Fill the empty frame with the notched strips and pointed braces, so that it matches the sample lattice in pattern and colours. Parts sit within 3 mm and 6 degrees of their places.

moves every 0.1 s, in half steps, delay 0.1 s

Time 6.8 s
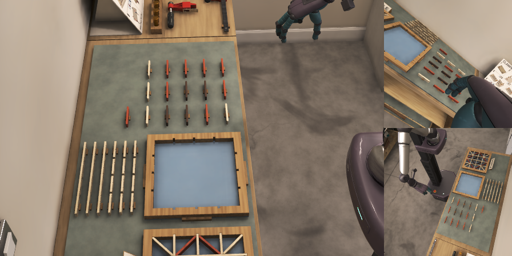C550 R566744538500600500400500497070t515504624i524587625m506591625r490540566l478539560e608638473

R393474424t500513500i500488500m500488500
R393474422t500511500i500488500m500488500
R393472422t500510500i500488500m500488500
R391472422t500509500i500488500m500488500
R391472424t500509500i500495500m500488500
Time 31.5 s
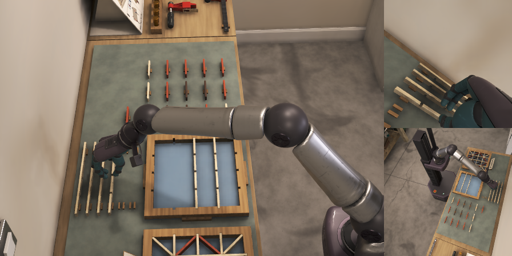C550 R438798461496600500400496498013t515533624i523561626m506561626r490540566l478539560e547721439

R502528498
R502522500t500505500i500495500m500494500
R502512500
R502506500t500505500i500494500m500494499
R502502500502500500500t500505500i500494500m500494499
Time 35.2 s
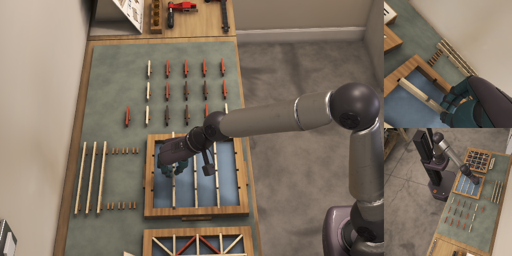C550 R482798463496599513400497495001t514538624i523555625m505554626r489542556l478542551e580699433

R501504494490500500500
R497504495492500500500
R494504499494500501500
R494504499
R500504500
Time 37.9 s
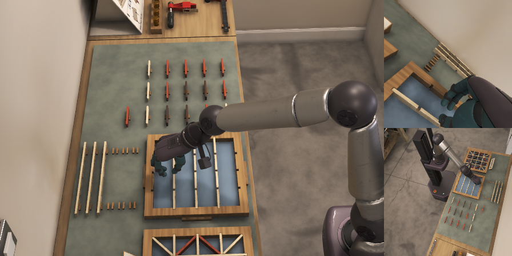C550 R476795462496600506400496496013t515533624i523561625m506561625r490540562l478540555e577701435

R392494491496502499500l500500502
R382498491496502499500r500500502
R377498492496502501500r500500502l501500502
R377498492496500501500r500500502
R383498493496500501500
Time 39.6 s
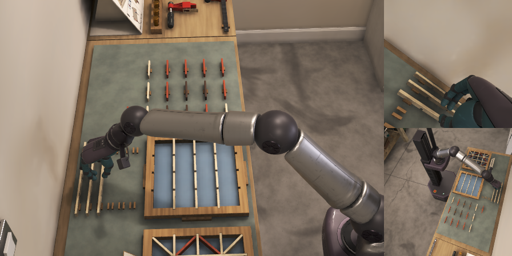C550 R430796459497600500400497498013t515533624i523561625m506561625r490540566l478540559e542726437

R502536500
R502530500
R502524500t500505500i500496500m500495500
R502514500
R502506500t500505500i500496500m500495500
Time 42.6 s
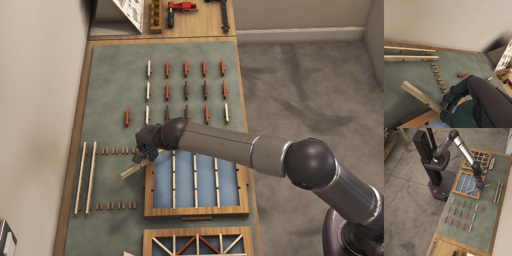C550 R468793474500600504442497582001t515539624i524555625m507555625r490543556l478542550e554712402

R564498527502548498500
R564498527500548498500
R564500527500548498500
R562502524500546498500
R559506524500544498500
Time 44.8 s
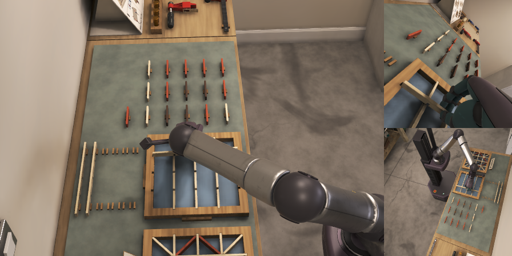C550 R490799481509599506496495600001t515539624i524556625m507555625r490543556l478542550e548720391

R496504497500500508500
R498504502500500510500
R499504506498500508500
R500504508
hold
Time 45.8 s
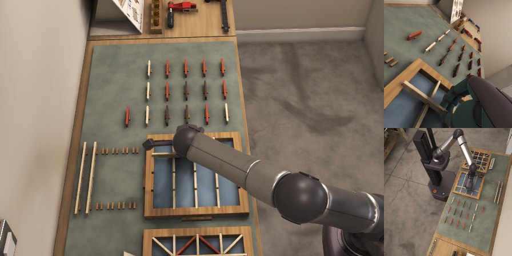C550 R489801482503600505497495600001t515539624i524555625m507555625r490543556l478542550e549720391

R504512503t502515494m499491495
hold
hold
R502500500
hold
hold
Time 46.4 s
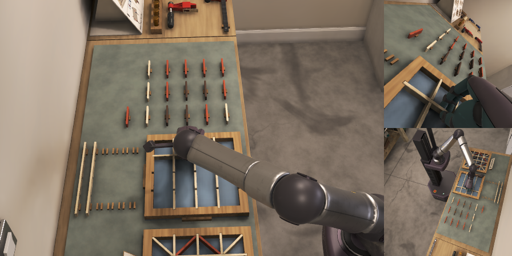C550 R490803482503600505497495600001t515539624i524555625m507555625r490543556l478542550e548720391

Rt501511496i499495498m499494497
R502498500t500503499i500498499m500498499
Rt500499500i500501500m500501500
Rt500497500i500504500m500503500
R502492500t500496500i500504500m500504500
R502486500
R502474500m500503500r500498502l500499502
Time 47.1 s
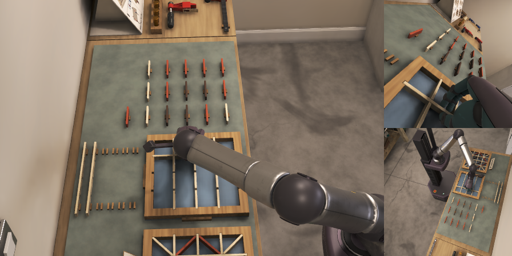C550 R490802482503600505497495600009t515535624i524559625m507558625r490543556l478542550e549720391

R500466500500498500500i500501500r500499504l500499503
R492462498500492500500t500499500m499501500r500498507l501498506
R481464494500484500500r500499506l501500504
R464476487500474500500r500500504l501500502
R450486482500466502500r500500502l500500502
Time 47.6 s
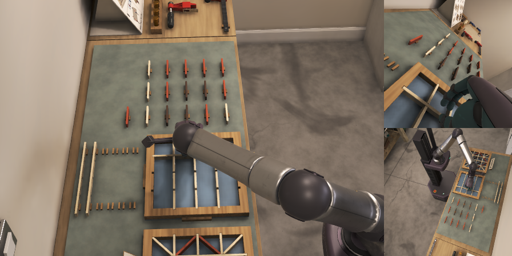C550 R487795481503600506491495599012t515533624i524560625m506561625r490541563l478540556e552716392

R439494480500460502500r500500502
R435496479498456502500
R433498477498452500500r500500502l500500502
R431498476498452502500r500499501
R432500474500452502500
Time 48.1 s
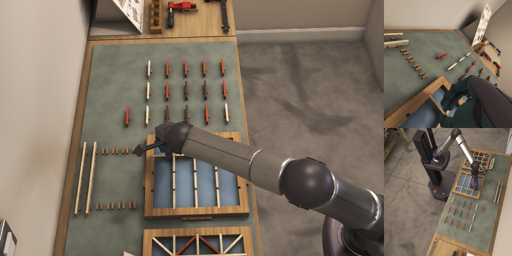C550 R473794476501600505459496591012t515533624i524560625m506561625r490541565l478540558e552714399

R431498476500452502500l501499501
R431498476498452502500
R431498476498452502500
R433498477498452502500
R433498477498452502500
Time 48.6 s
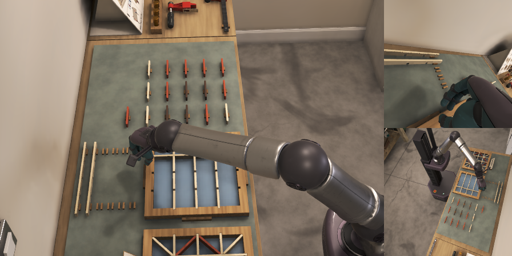C550 R457794471499600504429496570012t515533624i524560625m506561625r490540566l479539560e551713410

R431498476498452502500
R431498476498452502500
R431498476500452502500
R433500477500452502500
R432500474498452500500
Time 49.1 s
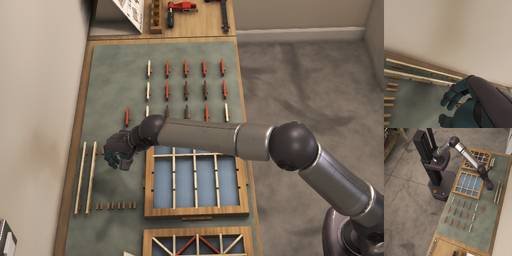C550 R442794465498600503408497540012t515533624i524560625m506561625r490540566l479539560e547717424

R432500474498452500500
R435500477498454502500
R441500480498458502500
R452502485498466502500
R464504487498474502500
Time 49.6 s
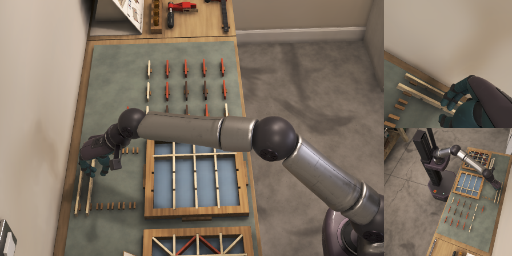C550 R427795460497600501400497506012t515533624i524560625m506561625r490540566l479539560e538730436

R481502492
hold
hold
hold
R500514498
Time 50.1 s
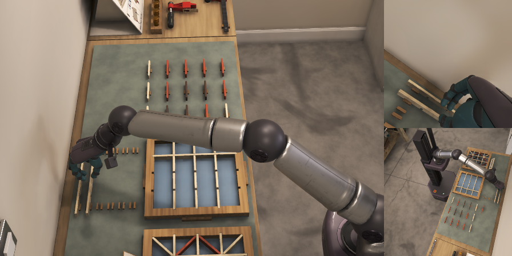C550 R423795459497600500400497497012t515533624i524560625m506561625r490540566l479539560e536733438

R500526498502500500500
R500536498
R500534500
R502530500
R502522500500500502500t500505500i500496500m500495500
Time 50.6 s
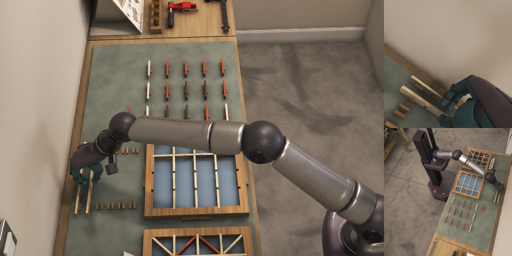C550 R423802459497600500400497497012t515533624i524560625m506561625r490540566l479539560e535735438

R504514501
Ri500496500m500495500
R502502500t500504500i500496500m500495500
Rt500499500i500496500m500499500
Rt500501500i499500500
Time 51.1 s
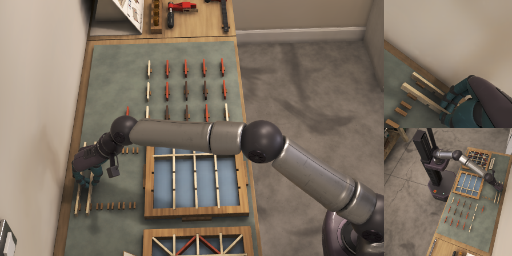C550 R423804459496600500400496497004t515537625i524555626m506555626r490540566l479539560e535735438

R502498498t501508497i499498499m500497498r500501499l500500499
R502492498t501515495i498495498m499494497r500500497l500500497
R502484498t502518493i498493497m499492496l501500497
R502472500t502516494i498492497r500500497
R504462501m500491496r500500497l501501497
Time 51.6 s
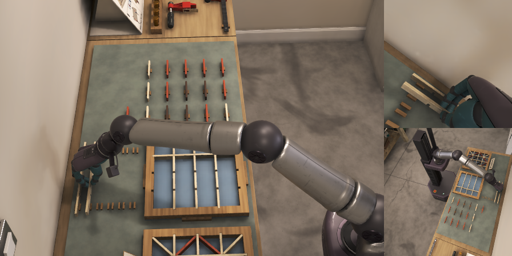C550 R423802459496600500400496497001t515539624i523555625m506555625r491540563l479539557e536734438

R512456502500506500500
R524456503500514500500r500500497
R542464504502526498500t501516494r500500497l500500498
R556474505502536498500
R566486507502544498500r499501498l500500498
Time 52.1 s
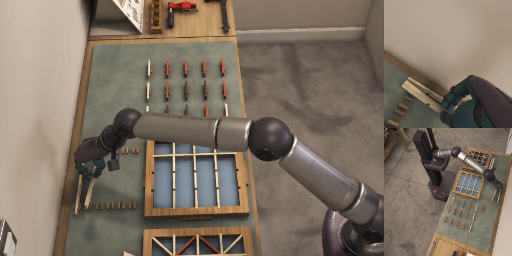C550 R429794459497600501401497511001t515539624i523555625m507555625r491540559l479540553e541725433

R570494508500546500500
R573498510500548500500
R573498510502548500500r500501499l500501499
R573496510502548498500
R573496510502548498500
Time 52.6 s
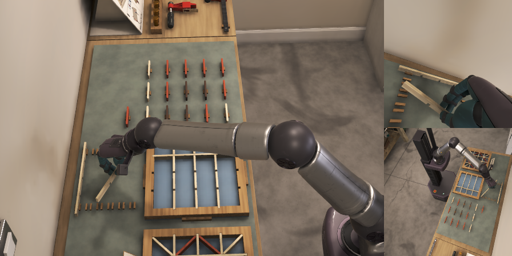C550 R444793461497600503411496545001t515539624i523555625m507555625r490541557l479541552e549714418

R573498510502548498500r500501499l500501499
R573498510502548498500
R572500508500548498500
R571498510500548498500e513502431
R571498510500548498500
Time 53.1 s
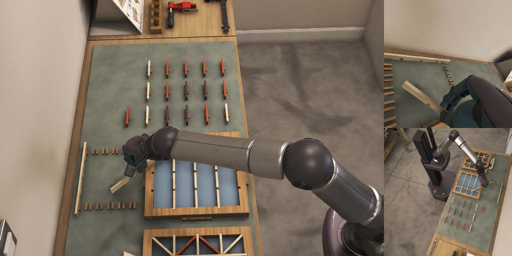C550 R460793464499600504433496575001t515539624i523555625m507555625r490542556l478542551e554712403

R573500510502548498500
R573500510502548498500
R573500510502548498500
R571498510500548498500
R571500510500548498500
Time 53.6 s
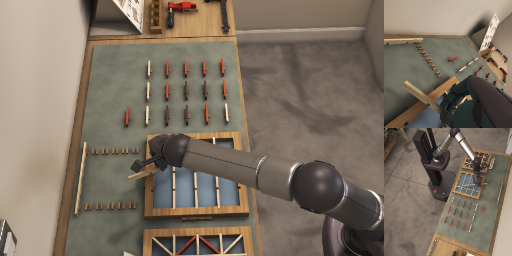C550 R476793466501600505465496594001t515539624i523555625m507555625r490542556l478542551e557713391

R569502509501546496500
R566506509500542498500
R553512508500536498500
R542516506500526498500
R524512505500516498500
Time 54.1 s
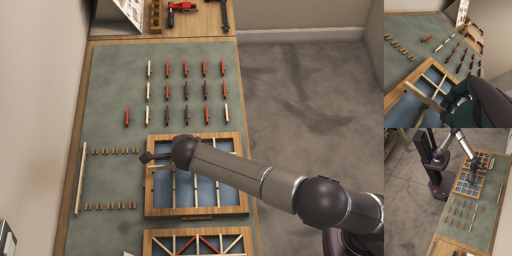C550 R489795467504600504495496600001t515539624i523555625m507555625r490542556l478542551e557715385

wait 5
R502500502
hold
hold
R500502502502498498500
R500506502503494496500
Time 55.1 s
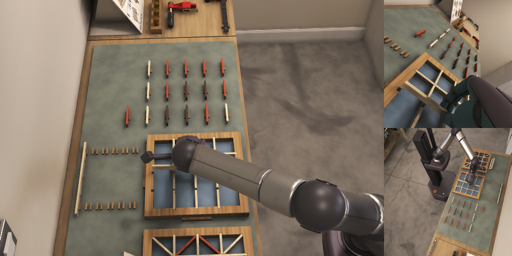C550 R490796467504600504498496600001t515539624i523555625m507555625r490542556l478542551e556716384

R500510500503492494500
R500512500503494494500
R500512498t501515494i499493497r499501499
R501510494
R500506492
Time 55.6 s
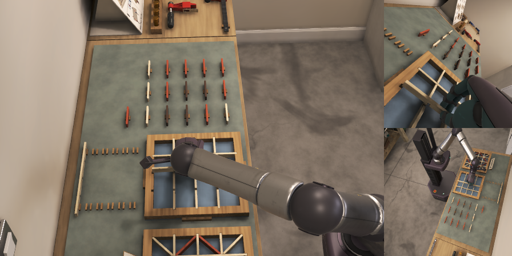C550 R490798467508599507494493600001t515539624i523555625m507555625r490542556l478542551e555718383

R499504494499500504500
R496504497498500508500
R498504502498500510500
R499504506498500510500
R498502508
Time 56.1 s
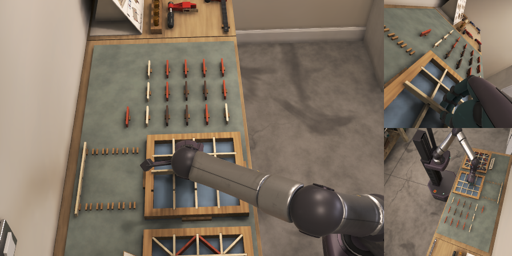C550 R489800466504600506494494600001t515539624i523555625m507554625r489543556l478542551e556717383

R498502508
R500504502
R502506498
R502508498
R504510501
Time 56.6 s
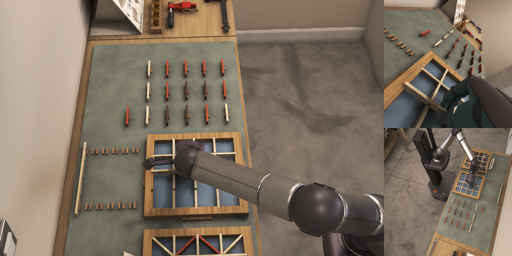C550 R489801467502600506494494600001t514539624i523555625m507554625r489543556l478542551e555718383

R504512501
R504512503
R502508502
hold
hold
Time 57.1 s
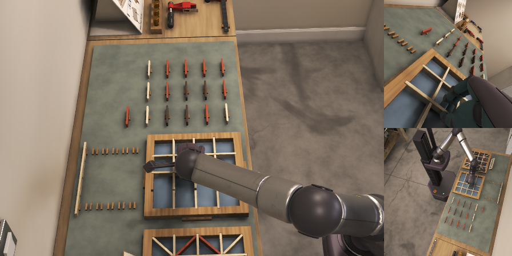C550 R489803467502600506494494600001t515539624i523555625m507554625r489543556l478542551e555718383

Rt501512496i499495498m499493496
R502498500t500504499i500498500m500498499
Rt500499500i500501500m500501500
Rt500497500i500503500m500503500
R502494500t500496500i500504500m500504500
R502486502i500503500
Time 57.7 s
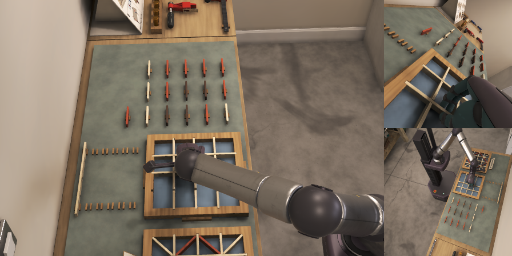C550 R489803467502600506494494600007t515536624i523558625m507557625r489543556l478542551e555718383

R502474502m500504500r500499502l500499501
R502466502500498500500i500501500r500498506l501497503
R492464500500492500500r500499504l501498505
R478466498500486500500i500501500r501498504
R460474496500476500500t500499500m499500500r500499505l500500502
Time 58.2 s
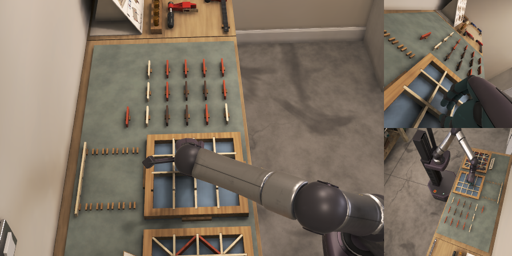C550 R488796467502600506490494599012t515534624i524560625m507561625r490541561l479539555e557715384

R444484495500466500500l500501503
R434494493500458500500r500501503
R428498494498454500500r500500502l500500503
R424498491498454502500r500500501
R422498493498454502500r500500501
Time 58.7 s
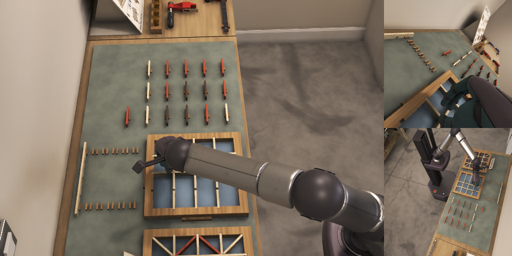C550 R473795465500600506461495592013t515533624i524560625m506561625r490540566l478539559e556714391

R422498491500454502500l501500501
R424498493500452502500
R424498491498452502500
R424498493498452502500
R424498491498454502500
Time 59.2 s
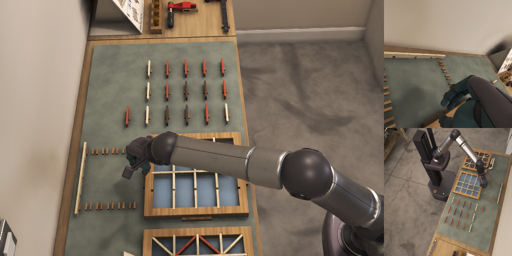C550 R455794463498600505431496572013t515533624i524560625m506561625r490540566l479539560e551714404

R424498491498454500500
R422498491498452500500
R422500493498452500500
R424500493498452502500
R424500491498454502500
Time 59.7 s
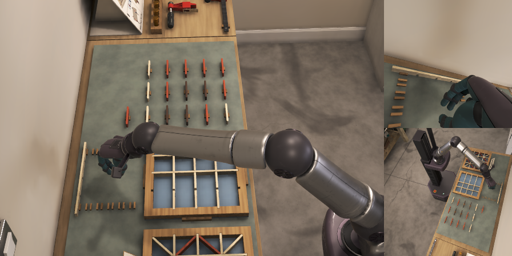C550 R438795461498600503409497542013t515533624i524560625m506561625r490540566l479539560e545719420

R424498491498454502500
R424500491498454502500
R426500492498454502500
R432502493500458502500
R446504494500466502500
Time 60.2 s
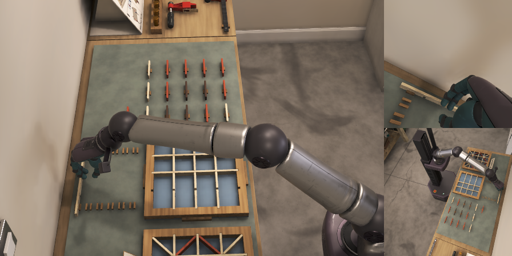C550 R421795459497600501400497509013t515533624i524560625m506561625r490540566l479539560e534735434

R462506495500474502500
R480504498
hold
hold
hold
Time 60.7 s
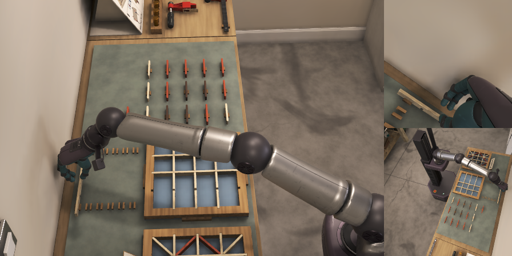C550 R415796459496600500400496497013t515533624i524560625m506561625r490540566l479539560e530745438

hold
hold
hold
R502496498
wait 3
R502512498
R502526498
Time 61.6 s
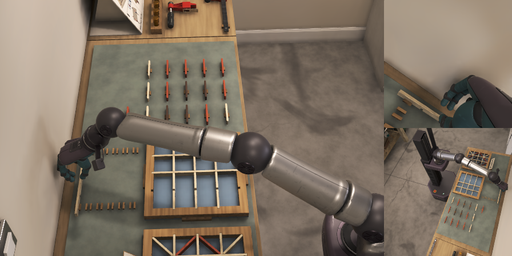C550 R415796458496600500400496497013t515533624i524560625m506561625r490540566l479539560e530744438

R504536499
R504534501
R504526501
R502520500t500504500i500496500m500495500
R502514498
